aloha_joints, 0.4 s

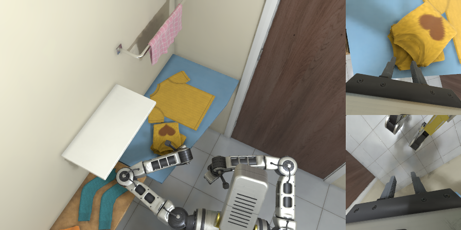R joints 108 1 -90 102 -72 87 -127, 300 79 57, 0 0 -100, -74 67 0, 40. L joints 90 65 -79 130 -112 108 -74, 401 310 49, 34 37 -87, 74 -67 0, 40. Torso joints 229. Base. Camera -229 194 1554, 50 9 -86, 17 -99 0
[1.573, 1.135, -1.387, 2.265, -1.958, 1.892, -1.287, 0.36, 1.884, 0.019, -1.564, 1.781, -1.265, 1.517, -2.224, 0.36, 0.229, 0.000, 0.000, 0.000]

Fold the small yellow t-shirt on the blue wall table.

[1.573, 1.135, -1.387, 2.264, -1.958, 1.892, -1.288, 0.36, 1.884, 0.019, -1.564, 1.781, -1.265, 1.518, -2.224, 0.36, 0.229, 0.008, 0.000, -0.025]
